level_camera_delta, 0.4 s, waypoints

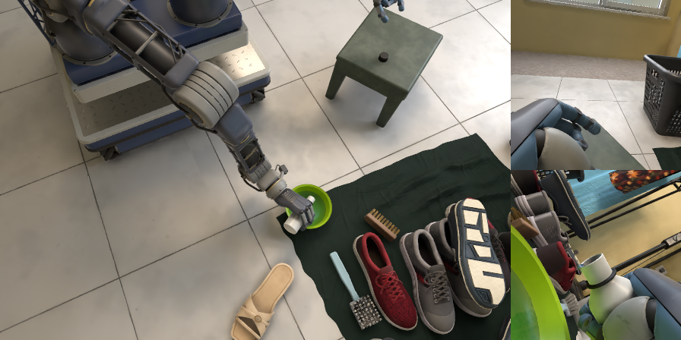R 144 942 249, 36 73 -58, 67 -64 -38, 0, tips 14 36 100, 18 43 103, 4 33 100, -10 39 100. L 362 665 744, 52 58 -63, -77 0 -64, 32, tips 13 -9 104, 13 -70 105, 6 -37 62, -8 -34 55. Camera 1015, 0 92 40, 100 0 0

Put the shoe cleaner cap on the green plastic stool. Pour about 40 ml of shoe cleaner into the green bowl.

R500500500t504529481i498481490m500497498r500498499 L500500500500500500501t500500500i500500500m500500500r500500500
